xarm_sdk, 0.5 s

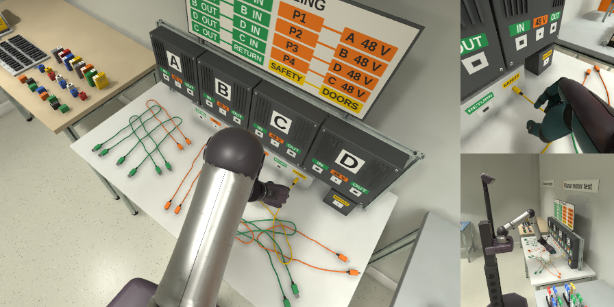R 630 72 887, 51 19 -84, 34 -94 0, 13, tips 15 27 124, 15 67 126, 7 43 74, -10 40 66, -21 39 60. Base. Camera 157 -41 1760, 46 32 -83, 60 -80 3
arm.set_servo_cartesian([630.3, 71.7, 887.3, -179.7, -32.9, 19.4])
arm.set_gripper_position(115)
arm.move_thumb(14.9, 27.2, 124.1)
arm.move_index(14.9, 67.0, 125.5)
arm.move_middle(6.5, 43.5, 74.2)
arm.move_ring(-9.8, 40.3, 65.8)
arm.move_little(-21.5, 38.9, 59.7)
base.move(0.0, 0.0, 0.0)

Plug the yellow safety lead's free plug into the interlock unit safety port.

arm.set_servo_cartesian([619.3, 91.9, 879.9, -179.4, -33.5, 37.6])
arm.set_gripper_position(116)
arm.move_thumb(14.5, 27.7, 124.3)
arm.move_index(14.7, 66.8, 125.3)
arm.move_middle(6.5, 43.6, 74.4)
arm.move_ring(-9.8, 40.3, 65.9)
arm.move_little(-20.9, 39.5, 58.9)
base.move(0.3, 0.1, 0.0)
